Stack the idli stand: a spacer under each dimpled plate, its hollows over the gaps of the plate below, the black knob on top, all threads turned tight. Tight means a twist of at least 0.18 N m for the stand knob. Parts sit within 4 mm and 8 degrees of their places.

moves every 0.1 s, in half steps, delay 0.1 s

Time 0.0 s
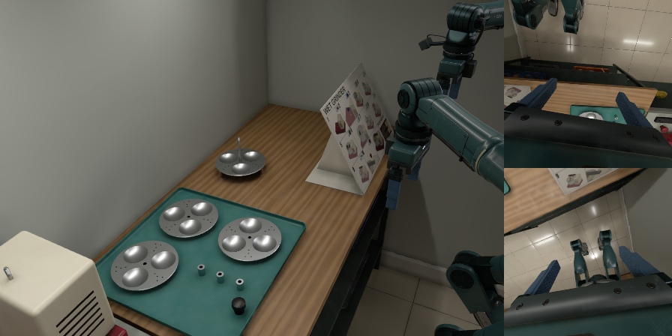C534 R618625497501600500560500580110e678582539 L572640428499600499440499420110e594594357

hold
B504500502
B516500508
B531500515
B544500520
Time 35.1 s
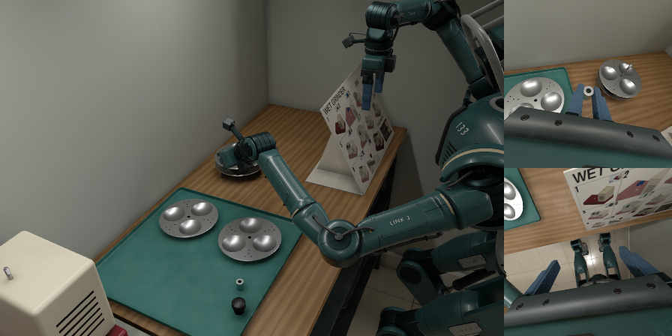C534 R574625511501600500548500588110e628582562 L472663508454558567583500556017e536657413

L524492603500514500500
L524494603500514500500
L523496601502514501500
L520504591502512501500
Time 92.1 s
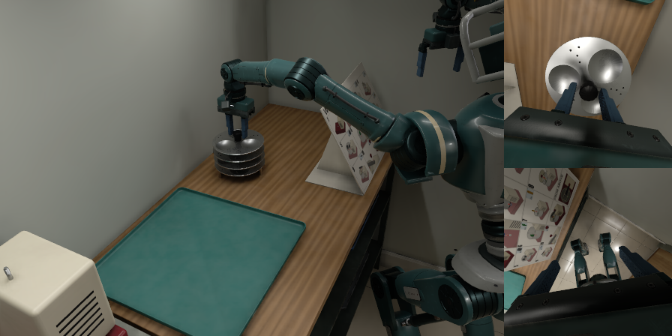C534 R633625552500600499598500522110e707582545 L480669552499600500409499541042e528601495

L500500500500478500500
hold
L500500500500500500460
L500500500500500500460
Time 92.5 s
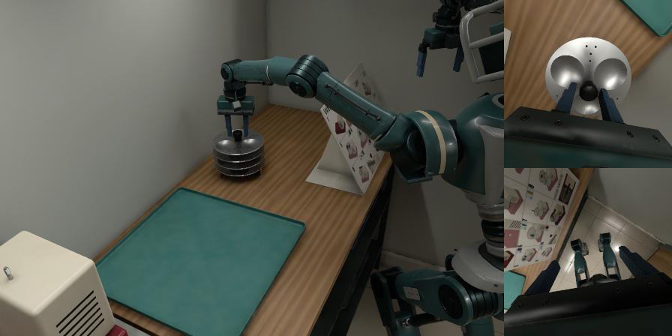C534 R633625552500600499598500522110e706582545 L480669552499600500401499514042e529600497

L500500500500500500460
L500500500
L500500500500508500500
L500502500500548500500
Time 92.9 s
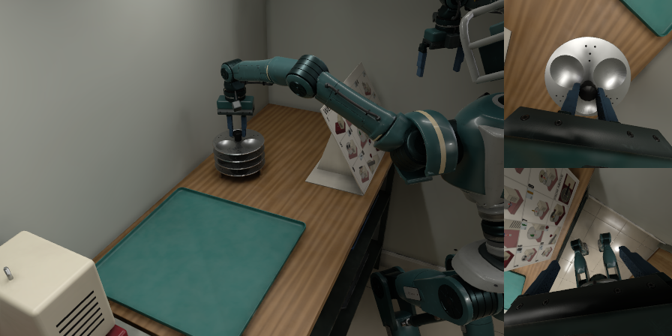C534 R633625552500600499598500522110e707582545 L480669552499600500401499514030e529600497

L500504500500588500500
L500504500498606499500
L500504500498610499500
L500504500501610498500
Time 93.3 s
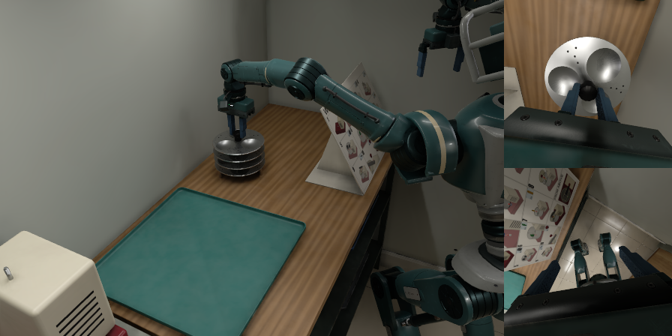C534 R633625552500600499598500522110e707582545 L480669552499600500423499564030e527602495

L500504500501610498500
L500504500500610500500
L500504500500610500500
L500504500500610500500
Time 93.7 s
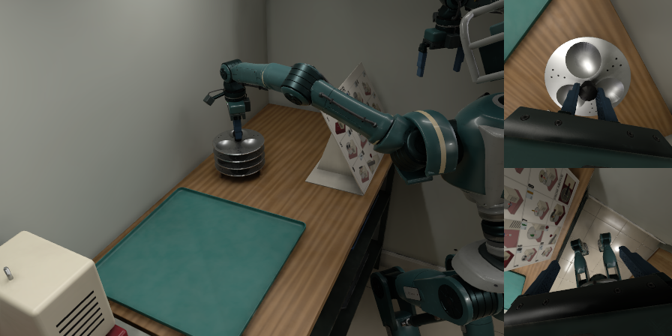C534 R633625552500600499598500522110e707582545 L480669552500600501506499600030e524605492

L500504500500610500500
L500504500500610500500
L500504500500610500500
L500504500500610500500e489516494
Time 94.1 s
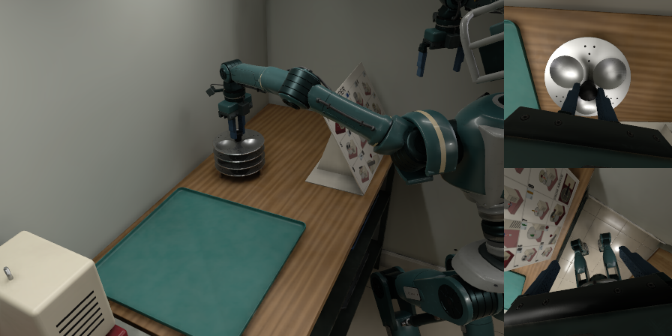C534 R633625552500600499598500522110e707582545 L480669552500600501571499571030e523606491

L500504500500610500500
L500504500500610500500
L500504500500610500500
L500504500500610500500
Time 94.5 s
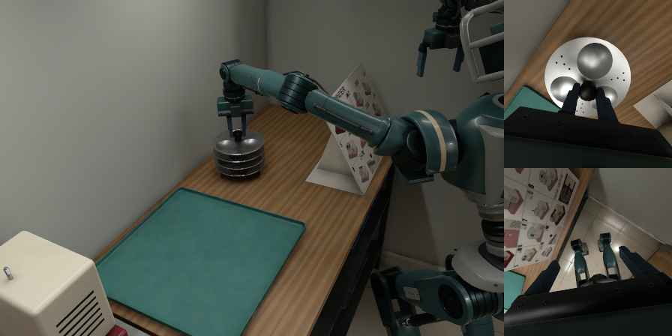C534 R633625552500600499598500522110e707582545 L480669552500600500600500496030e522609490

L500504500500610500500
L500504500500610500500
L500504500500610500500
L500504500500610500500
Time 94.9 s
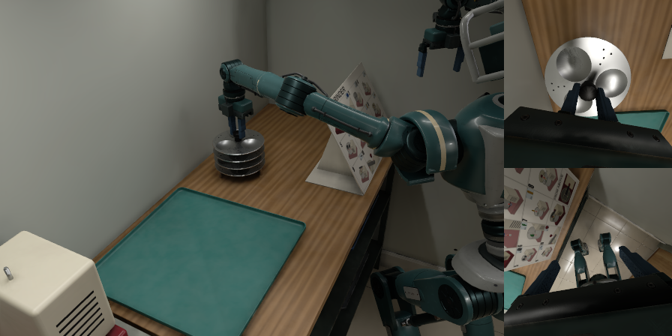C534 R633625552500600499598500522110e707582545 L480669552500600499556499417030e521611490

L500504500500610500500
L500504500500610500500e492514493
L500504500500610500500
L500504500500610500500
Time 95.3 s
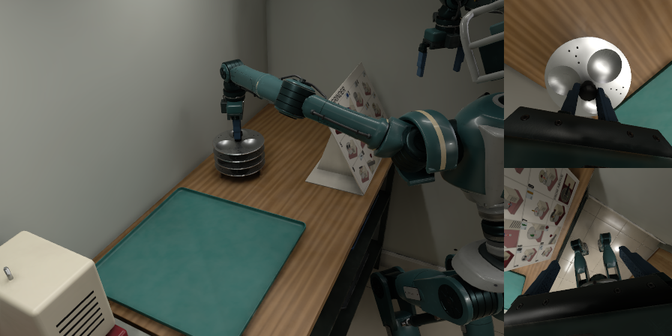C534 R633625552500600499598500522110e707582545 L480670552500600499487499401030e520612489

L500504500500602500500
L500504500500564500500
L500504500500524500500
hold
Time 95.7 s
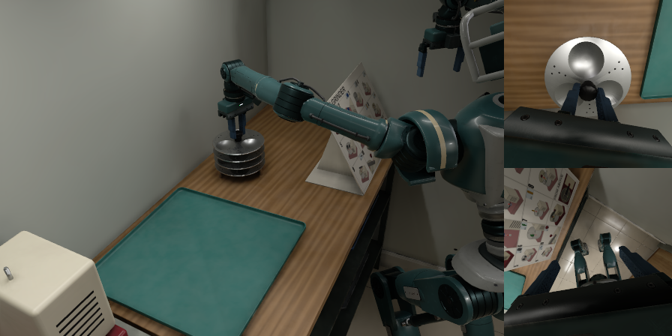C534 R633625552500600499598500522110e707582545 L480670552499600500427499432030e519613488

hold
L500504500500498500512
hold
hold
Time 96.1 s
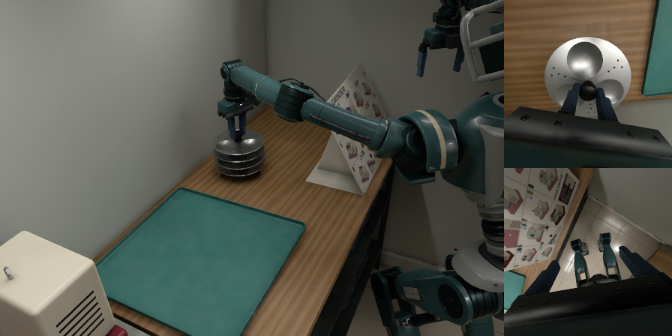C534 R633625552500600499598500522110e707582545 L480670552499600500425499433032e519613488

hold
L500500500500492500500
L500498500500454500500
L500496500500414500500
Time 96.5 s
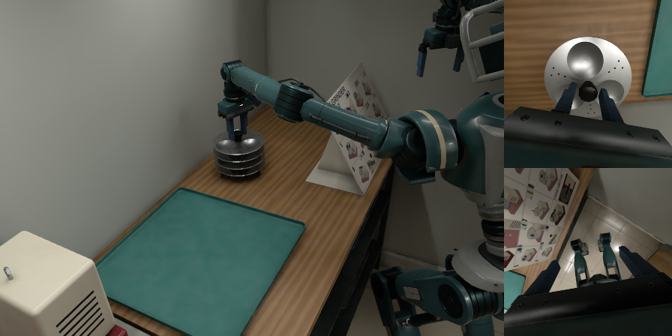C534 R633625552500600499598500522110e707582545 L480670552499600499427499431042e519613488

L500496500500394500500
L500498500500390500500
L500500500500390500500e502498501
L500500500500392500500
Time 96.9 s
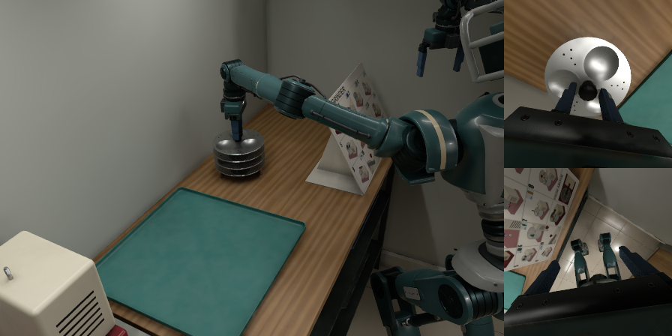C534 R633625552500600499598500522110e707582545 L480669552500600499502499400042e520611489

L500500500500392500500
L500500500502390501500
L502500501502390501500
L500500500500390500500
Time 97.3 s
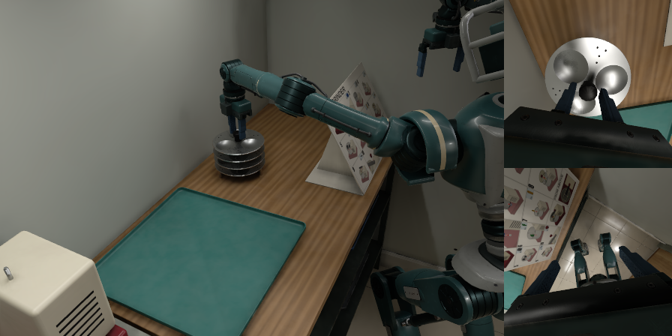C534 R633625552500600499598500522110e707582545 L480669552500600500568500427042e521610490

L500500500500390500500
L500500500500392500500e501496503
L502500501500392500500
L500500500500390500500
